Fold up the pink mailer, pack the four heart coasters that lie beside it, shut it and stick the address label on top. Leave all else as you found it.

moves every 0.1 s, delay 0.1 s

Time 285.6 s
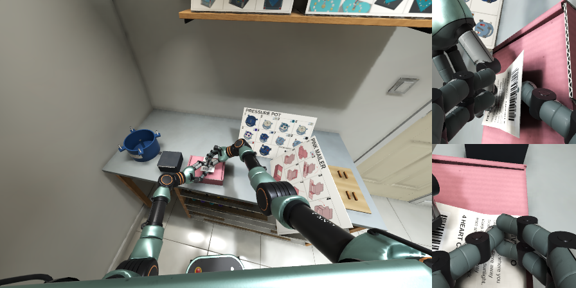C549 R489673373424563515507485599000t500491644i512501646m488499642e546609291 L487669354572538557498585447020t500521646i512484647m488484647e447631243 E497548

L500498493t500499499
L500497492t500498499
Rm500506504 L499497492t500497499
L499497493t500497499
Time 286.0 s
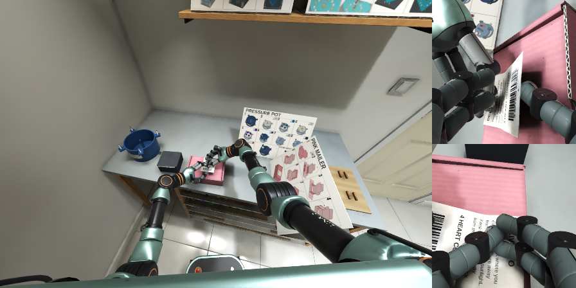C549 R489673373424563515507485599000t500491644i512501646m488497641e546609290 L487668353572538558498585447021t500521646i512484647m488484647e447631241 E497548

L499498493t500496499
L499497493
Rm500508505 L499497492t500496498
Rt500501499 L499497491
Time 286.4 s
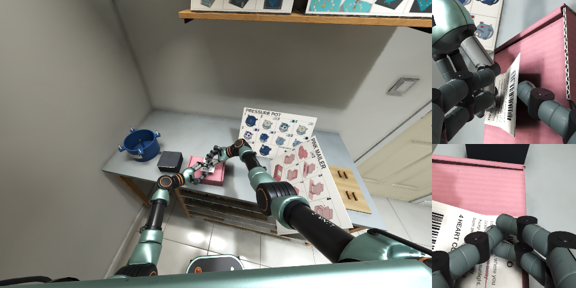C549 R489673373424563514507486599000t500491644i512501646m488496640e546609290 L487667351572538558498585447019t500520646i512484647m488484647e447631239 E497548

L498497490t500496498
L498496491
L499497493
Lt500498500
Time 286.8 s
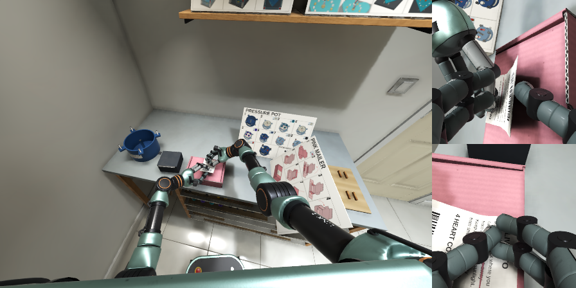C549 R489673373424564514507486599000t500490644i512501646m488495639e546609291 L486666349573538557498585447016t500517645i512484647m488484647e447632238 E497548

Lt500501501
Rt500502500m500509506
L500500502
hold
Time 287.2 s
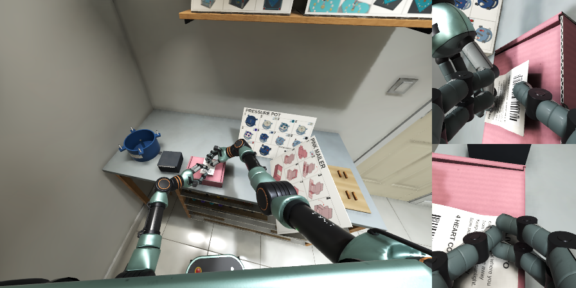C549 R489673373424564514507486599000t500490644i512501646m488496640e546609292 L486666349573538557498584446016t500517645i512484647m488484647e447632237 E497548

hold
Rm500510506 L500500503
L500501503
Rt500501499
hold
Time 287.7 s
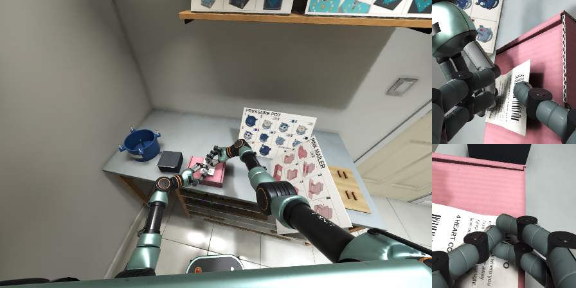C549 R489673373424564514507486599000t500490645i512501646m488496639e546609292 L486666349573538557498584446017t500517645i512484647m488484647e447632238 E497548

hold
L494497496
L487493491
L481488486
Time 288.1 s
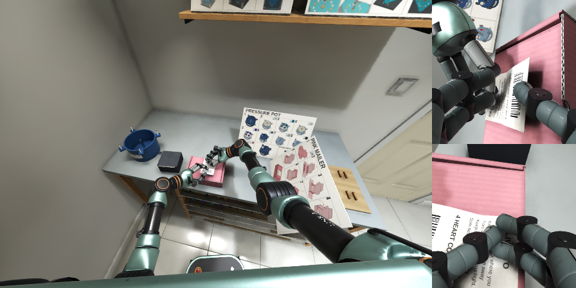C549 R489673373424563514507486599000t500490644i512501646m488496639e546609291 L483665348572538557498584446017t500517645i512484647m488484647e444632236 E497548

L479484483
L478482483
R503509497 L480484485
R503501497t500501500 L487490491
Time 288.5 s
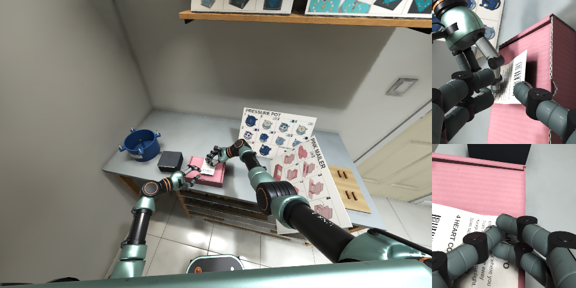C549 R489673373424564514507486599000t500490644i512501646m488496639e546609292 L476659341572538557498584446017t500517645i512484647m488484647e438632230 E497548

R502492494 L495496497
R501488484500497501500
R499488472501495502500
R500497471501496502500t500512494i500492496m500493497
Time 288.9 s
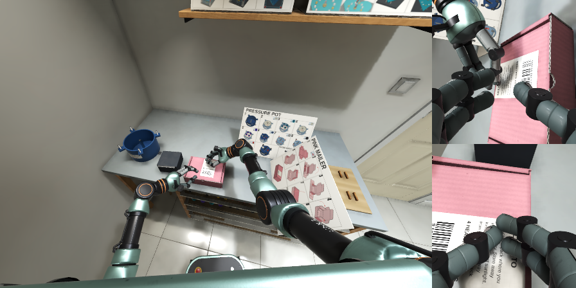C549 R489670365424563511503486599000t500490644i512501646m488505645e546616281 L473657338573538557498584446017t500517645i512484647m488484647e434632225 E497548

R499505479501497502500t500523486i500483490m500483491
R499510490500498501500t500526482i500479487m500479488
R500513497t500518488i500484490m500485492
R501509500t500510494i500490495m500491496
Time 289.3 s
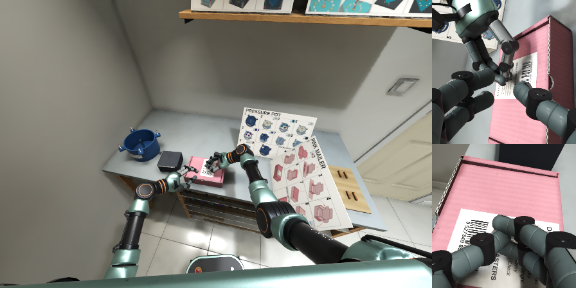C549 R489673361422562510501486599000t500498640i512498644m488500643e546619278 L473657339573538557498584446017t500517645i512484647m488484647e434632226 E497548

Rt500504498i500496498m500498499
Rt500499500i500501500m500503502
Rt500493503i500505502m500507504
Rm500507504
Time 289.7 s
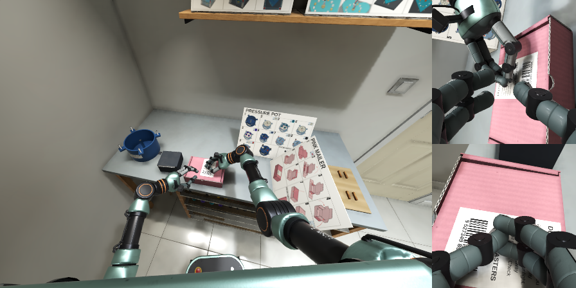C549 R489673361422562510501486599000t500495641i512499644m488499643e546618279 L473657339573538557498584446017t500517645i512484647m488484647e434632227 E497548

R502503500t500495502
R501495498
R501487494500498500500
R497486484500493502500t500505498i500496498m500501500
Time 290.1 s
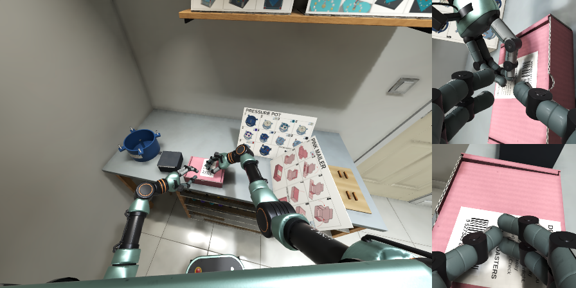C549 R489672360422562509501486599000t500490643i512503646m488504645e546618278 L473657339573538557498584446017t500517645i512484647m488484647e434632226 E497548

R496493475500490503500t500517491i500487493m500488493
R497502477500491502500t500527483i500479487m500479487
R498508485500495501500t500522486i500482489m500482490
R499512493500497501500t500513492i500488493m500489494
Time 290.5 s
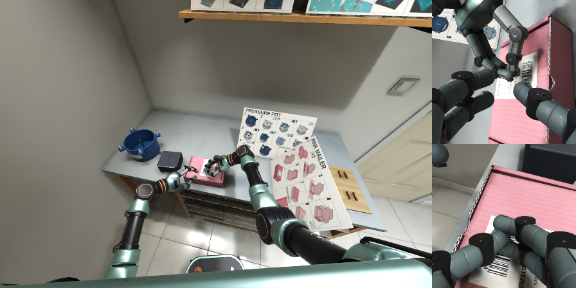C549 R488671352420560500489486598000t500499639i512498643m488500643e545621275 L473657339573538557498584446017t500517645i512484647m488484647e434632226 E497548

R500513498t500506497i500494497m500494498
R501507500t500501500i500498500m500499500
Rt500495503i500503502m500505503
R501504499500501499500t500493503i500505502m500507504
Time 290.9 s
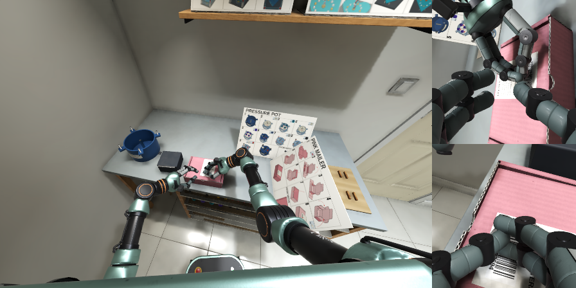C549 R487673352419559499488486598000t500496641i512500645m488500643e546620276 L473657339573538557498584446017t500517645i512484647m488484647e434632226 E497548

hold
R501505500m500507503
Rt500496501
hold
Ri500499500
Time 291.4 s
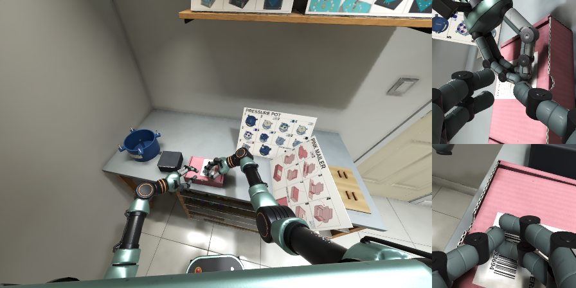C549 R487673352420559499488486598000t500490643i512504646m488500642e546620276 L473657339573538557498584446017t500517645i512484647m488484647e434632227 E497548

hold
Rt500510495i500490495m500499500
Rt500521487i500482489m500491495
Rt500523485i500481488m500488493
R502504499t500515491i500488493m500493497 L501499499
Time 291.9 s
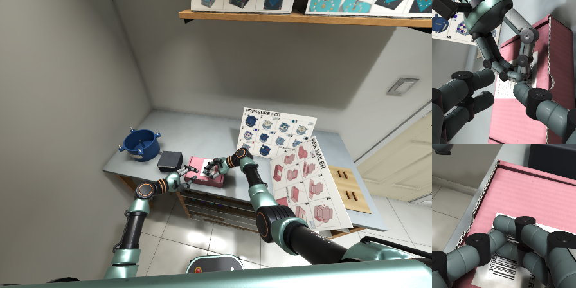C549 R487674352420559499488485598000t500495640i512498643m488499641e546620276 L473657339573538557498584446017t500517645i512484647m488484647e435632226 E497548

Rt500507496i500494497m500498500 L501499498
Rt500501500i500499500m500503503
Rt500495502i500503502m500507505
Rt500494502i500505502m500509505
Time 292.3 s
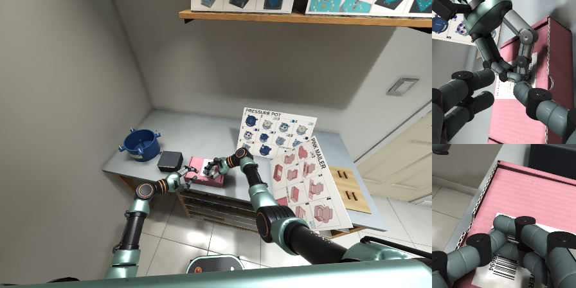C549 R487674352420559499488485598000t500494641i512499644m488500642e546620276 L473657339573538557498584446017t500517645i512484647m488484647e434632226 E497548

Rt500495502i500504502
R502497499 L498500499t500509500i500492500m500492500
R501484499t500503499i500497499m500505503 L496500498500500502500t500517500i500483500m500483500
R506471500499503501500t500502499i500499499m500504502 L494501496500500503500t500523500i500476500m500476500
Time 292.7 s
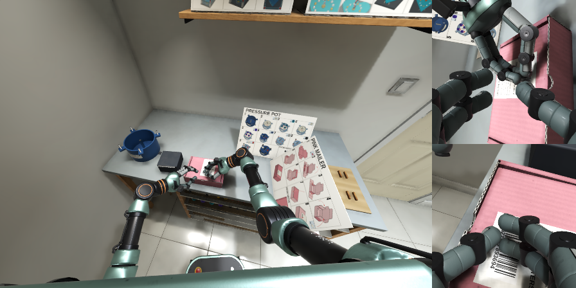C549 R488673351420560499489486598000t500489643i512503646m488505645e546620275 L473657338573538557498584446025t500522645i512480647m488480647e434632226 E497548

R517465498498507502500t500490502i500513501m500513502 L492500494501501504500t500524500i500475500m500475500
R531471493495514503500t500475503i500526502m500527502 L490500493501501504500
R543479489492521504500t500473503i500530502m500529501 L490501493501501505500
R549484485491527504500t500482501i500522500 L489502493501501506500
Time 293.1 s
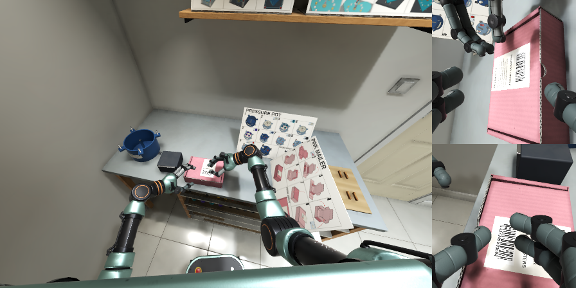C549 R496660350419558508503491600029t500474645i512518647m488523648e549624268 L469658336571542557492584447077t500548646i512454647m488454647e431631224 E497548

R549484483491530503500m500509499 L487502493501502506500
R546483481491530503500t500498500 L486501493500502506500
R544482481491530504500 L485502493500502507500
R544482481491530504500 L486502493501501507500
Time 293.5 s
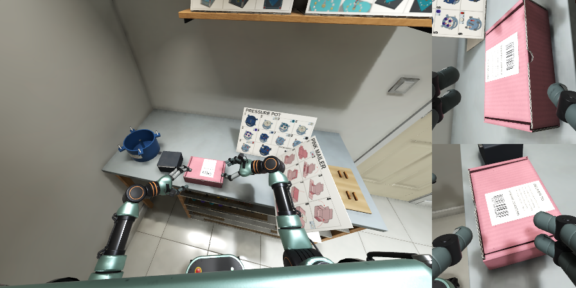C549 R516654344425557533543504590056t500462645i512535647m488536647e562631249 L464659334568548555484584448080t500549645i512452647m488452647e425630222 E497548

R547482480491531504500t500501500 L487502493501501506500
R547482479492530504500m500499500 L490501494500501505500
R548482478492530504500t500501500 L490500495500501505500
R543483480493527504500 L491500495501501504500
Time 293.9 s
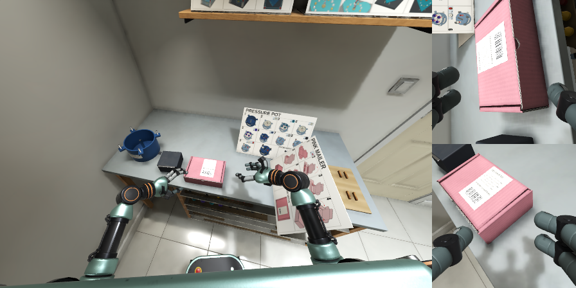C549 R538646336444560557579518558055t500463645i512535647m488536647e587627226 L458660332565553554475582449080t500549645i512452647m488452647e420629220 E497548

R538486482494525504500 L492501496501501504500
R527490487497518504500 L494501497
R512495494
R503498498500503501500
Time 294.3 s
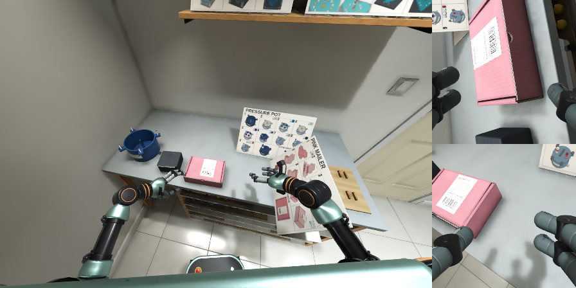C549 R549642331457561566590524536055t500463645i512535647m488536647e602618219 L455660331563555554472582450080t500549645i512452647m488452647e417628220 E497548

hold
hold
hold
hold
hold
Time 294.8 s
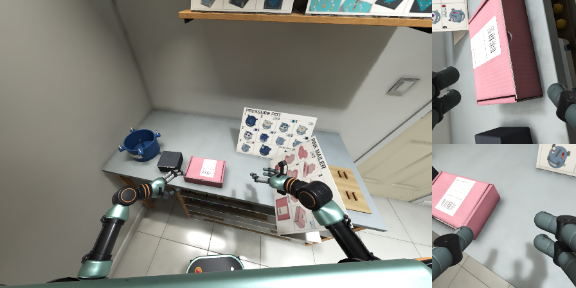C549 R550642331457561567590525535055t500463645i512535647m488536647e603617219 L455661331563555554472582450080t500549645i512452647m488452647e417628219 E497548

L500499498
hold
L500499498
hold
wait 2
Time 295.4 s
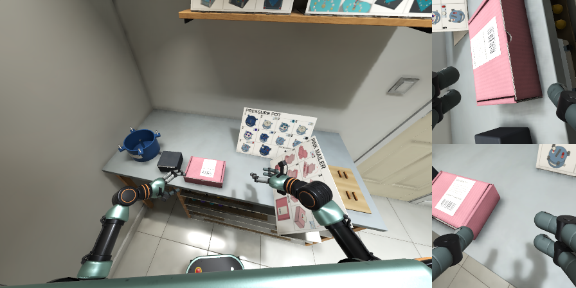C549 R549642331457561567590525535055t500463645i512535647m488536647e603617219 L455660330563555554472582450080t500549645i512452647m488452647e417628219 E497548

R500495499e500496501 L500495499e500496500
R500488499e500489501 L500488499e500489500
R500480499e501482501 L499480499e500482500
R500474499e503478502 L499475499e499478500
R500472499e504476503 L500473499e499478500
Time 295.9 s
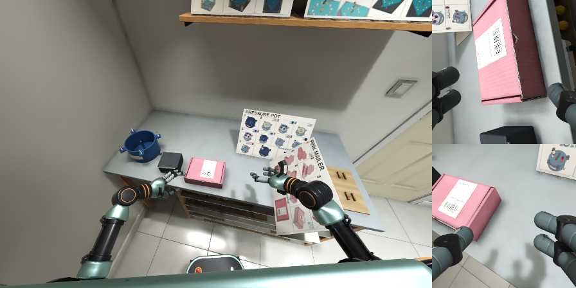C549 R550641331457561567590525535055t500463645i512535647m488536647e604617219 L455660330563555554472582450080t500549645i512452647m488452647e417628219 E497548

R500476499e502478502 L500475499e500479500
R500478499e500479501 L500478499e500479500
R500480499e499480500 L500480499e501479500
R500478499e500479500 L500478499e501479500
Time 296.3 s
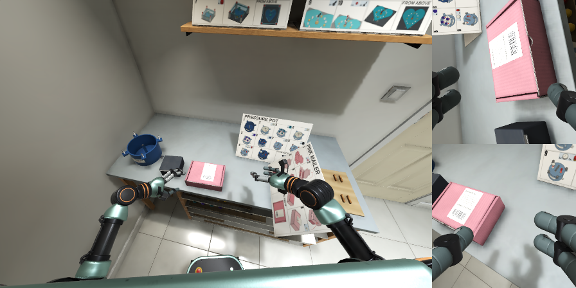C549 R550640331457561567590525535055t500463645i512535647m488536647e605615219 L455659330563555554472582450080t500549645i512452647m488452647e416627219 E497548

R500479498e500479500 L500478499e500479500
R500478498e500479500 L500478499e500479500
R500479499e499480500 L500480499e501479500
R500483499e496481499 L500483499e502479500
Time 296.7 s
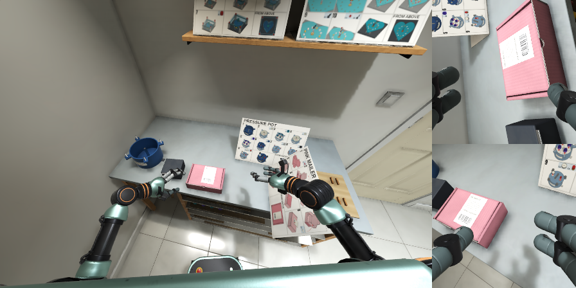C549 R550640331457561567590525535055t500463645i512535647m488536647e605616219 L455659330563555554472582450080t500549645i512452647m488452647e416628219 E497548

R499490499e494487498 L500490499e502485500
hold
hold
R500499499
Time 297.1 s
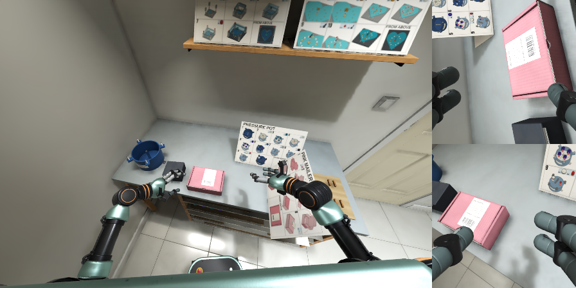C549 R549642331457561567590525535055t500463645i512535647m488536647e603617219 L455661330563555554472582450080t500549645i512452647m488452647e417628219 E497548

hold
hold
B501495498
B503483492
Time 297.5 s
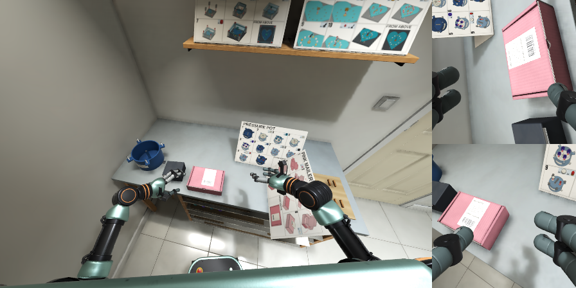C549 R549642331457561567590525535055t500463645i512535647m488536647e603617219 L455660330563555554472582450080t500549645i512452647m488452647e417628219 E497548

B505467485
L505498500 B507453479
B509445475
B509445475
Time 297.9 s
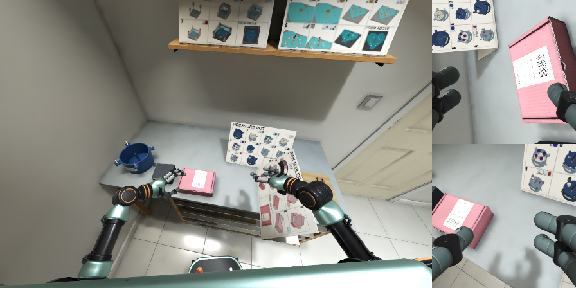C549 R551641331458561567590524535055t500463645i512535647m488536647e603617219 L457661330564555554472582450080t500549645i512452647m488452647e417628218 E497548

B508451478
L495500498500500500500 B505465484
R492496496500500499500 B503483492
hold
